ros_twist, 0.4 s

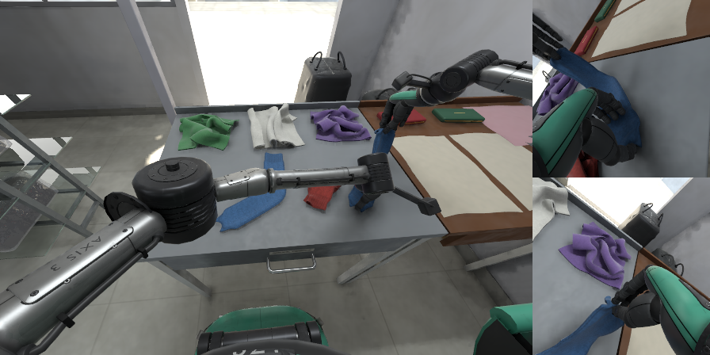R 589 -412 926, -3 0 -100, 99 -10 -3, 0, tips 15 40 125, 23 51 126, 5 50 125, -12 47 122, -28 49 109. L 415 -315 815, 2 -1 -100, -69 72 -2, 50, tips 15 -14 124, 21 -79 126, 4 -78 125, -13 -78 121, -27 -79 109. Base. Head -5 42. Camera 147 -7 1266, 63 -6 -77, -9 -100 1

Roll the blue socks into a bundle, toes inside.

right_twist: {linear: {x: 0.000, y: 0.000, z: 0.000}, angular: {x: 0.00, y: 0.00, z: 0.00}}
right_gripper: {position: 0.000}
right_thumb: {thumb_x: 0.000, thumb_y: 0.000, thumb_z: 0.000}
right_index: {index_x: 0.000, index_y: 0.000, index_z: 0.000}
right_middle: {middle_x: 0.000, middle_y: 0.000, middle_z: 0.000}
right_ring: {ring_x: 0.000, ring_y: 0.000, ring_z: 0.000}
right_little: {little_x: 0.000, little_y: 0.000, little_z: 0.000}
left_twist: {linear: {x: 0.008, y: -0.008, z: 0.000}, angular: {x: 0.00, y: 0.00, z: 0.00}}
left_gripper: {position: 0.038}
left_thumb: {thumb_x: 0.000, thumb_y: -0.008, thumb_z: 0.000}
left_index: {index_x: 0.000, index_y: 0.010, index_z: 0.000}
left_middle: {middle_x: 0.000, middle_y: 0.010, middle_z: 0.000}
left_ring: {ring_x: 0.000, ring_y: 0.015, ring_z: 0.000}
left_little: {little_x: -0.001, little_y: 0.015, little_z: 0.000}
cmd_vel: {linear: {x: 0.000, y: 0.000}, angular: {z: 0.000}}
head: {pan: 0.00, tilt: 0.00}
